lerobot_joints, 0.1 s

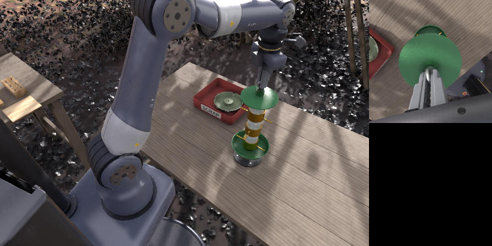R joints 31 35 66 0 79 -165, 494 -262 383, 0 0 -100, -72 -70 0, 5. Torso joints 552. Base. Camera -187 -341 881, 61 34 -71, 43 -90 -6
{"j1.pos": 31.1, "j2.pos": 35.0, "j3.pos": 66.5, "j4.pos": 0.0, "j5.pos": 78.8, "j6.pos": -165.3, "grip.pos": 5, "t1.pos": 551.9, "forward.pos": 0.0, "left.pos": 0.0, "turn_left.pos": 0.0}

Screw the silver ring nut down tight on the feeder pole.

{"j1.pos": 31.2, "j2.pos": 35.1, "j3.pos": 66.5, "j4.pos": 0.1, "j5.pos": 78.8, "j6.pos": -147.7, "grip.pos": 0, "t1.pos": 551.9, "forward.pos": 0.0, "left.pos": 0.1, "turn_left.pos": 0.0}
